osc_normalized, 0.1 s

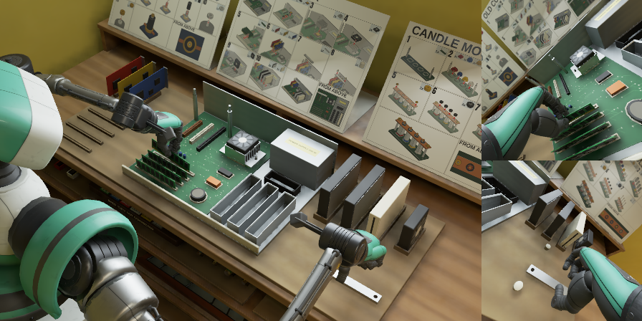R 460 -507 60, 0 -1 -100, 100 0 0, 18, tips 17 24 107, 17 70 107, 6 44 74, -10 40 66, -21 39 59. L 489 25 74, 3 5 -100, -100 -3 -3, 0, tips 15 -39 124, 23 -52 126, 6 -54 125, -10 -43 56, -22 -42 51. Base. Camera -251 -771 1026, 58 45 -68, 61 -79 0

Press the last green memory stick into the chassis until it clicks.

[0.000, 0.000, 0.000, 0.000, 0.000, 0.000, 0.62, 0.000, 0.000, 0.000, 0.000, 0.000, 0.000, 0.000, 0.000, 0.000, 0.000, 0.000, 0.000, 0.000, 0.000, 0.000, 0.000, -0.006, -0.001, 0.001, -0.028, 0.027, 1.00, 0.000, 0.000, 0.000, 0.000, 0.000, 0.000, 0.000, 0.000, 0.000, 0.000, 0.000, 0.000, 0.000, 0.000, 0.000, 0.000, 0.000, 0.000]
